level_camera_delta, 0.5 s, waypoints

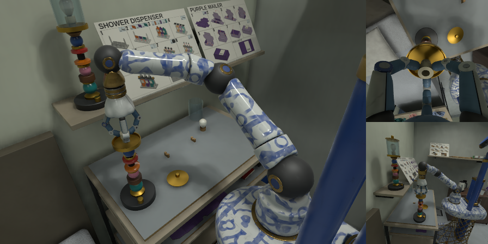R -206 433 606, 0 100 0, 98 0 -19, 27, tips 0 -25 133, 17 10 133, -18 10 134. Base. Camera 734, -3 54 84, 100 5 0

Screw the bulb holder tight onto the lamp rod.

R500500500500504500483t500506497i493496495m507496495 B500500500
